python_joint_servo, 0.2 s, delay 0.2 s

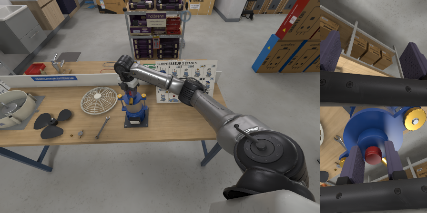R joints 51 47 -36 75 -121 104 101, 581 -455 254, -1 0 -100, -100 -2 1, 34. L joints 125 30 -109 76 -60 96 9, 580 193 589, 1 -2 -100, -56 -83 1, 94. Torso joints 460. Base. Head -62 52. Camera 195 -66 803, 29 -54 -79, -88 -47 0
right.servo_j([0.882, 0.822, -0.627, 1.316, -2.116, 1.811, 1.756])
right.gripper.move(0.034)
left.servo_j([2.188, 0.520, -1.908, 1.324, -1.051, 1.669, 0.156])
left.gripper.move(0.094)
torso.move(0.460)
base.move(0.000, 0.000, 0.000)
head.move(-1.086, 0.912)

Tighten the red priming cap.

right.servo_j([0.943, 0.871, -0.763, 1.320, -2.026, 1.746, 0.847])
left.servo_j([2.188, 0.521, -1.908, 1.325, -1.051, 1.669, 0.157])
